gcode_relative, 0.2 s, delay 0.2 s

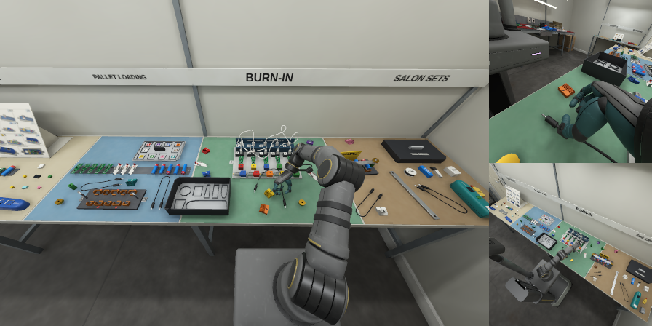R 411 -17 43, -54 -10 -84, -20 98 0, 10, tips 14 24 90, 14 55 92, 5 37 62. Base. Head 0 48. Camera 19 158 699, 67 0 -74, 0 -100 0

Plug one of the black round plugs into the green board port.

G91 G1 X-7.0 Y-3.2 Z-18.0 A-0.1 B0.0 C-0.8 S9.9
